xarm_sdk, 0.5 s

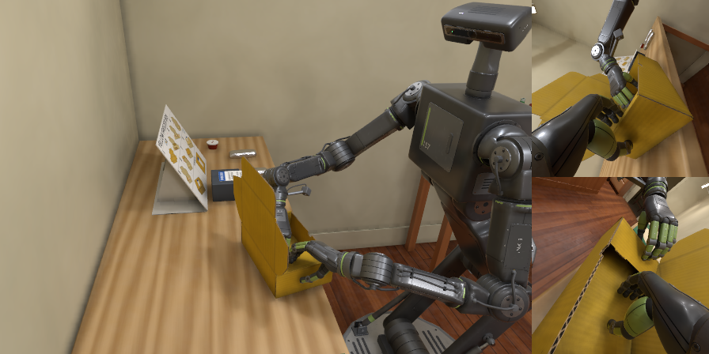R 530 -12 818, 21 4 -98, -12 99 2, 52, tips 15 15 124, 21 82 125, 4 82 125, -13 84 122, -27 85 109. L 491 125 867, 63 -22 -75, -27 84 -47, 44, tips 15 -19 124, 21 -81 125, 4 -75 125, -12 -74 121, -28 -75 109. Base. Camera 714 904 1565, -14 -87 -47, -99 15 2
right.set_servo_cartesian([530.0, -12.3, 818.4, 179.1, 12.4, -173.3])
right.set_gripper_position(461)
right.move_thumb(14.5, 14.8, 124.5)
right.move_index(20.8, 81.7, 125.3)
right.move_middle(4.2, 82.2, 125.4)
right.move_ring(-12.7, 83.7, 121.6)
right.move_little(-27.2, 85.3, 109.2)
left.set_servo_cartesian([491.3, 125.4, 867.1, -147.9, 28.2, -146.0])
left.set_gripper_position(390)
left.move_thumb(15.1, -19.0, 124.5)
left.move_index(21.2, -81.2, 125.5)
left.move_middle(4.4, -74.8, 125.3)
left.move_ring(-12.3, -74.3, 121.4)
left.move_little(-27.8, -75.3, 108.8)
base.move(0.0, 0.0, 0.0)

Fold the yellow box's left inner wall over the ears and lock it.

right.set_servo_cartesian([529.7, -15.7, 809.5, 180.0, 12.0, -173.3])
right.set_gripper_position(494)
right.move_thumb(15.5, 12.2, 124.2)
right.move_index(21.4, 82.6, 125.7)
right.move_middle(4.3, 81.4, 125.6)
right.move_ring(-12.7, 83.8, 121.6)
left.set_servo_cartesian([493.7, 128.1, 849.9, -160.3, 26.2, -153.4])
left.set_gripper_position(323)
left.move_thumb(15.2, -26.4, 124.5)
left.move_index(21.2, -80.2, 125.5)
left.move_middle(3.4, -74.8, 125.3)
left.move_ring(-12.3, -65.9, 121.4)
left.move_little(-27.8, -65.0, 108.9)
base.move(0.0, 0.1, 0.0)
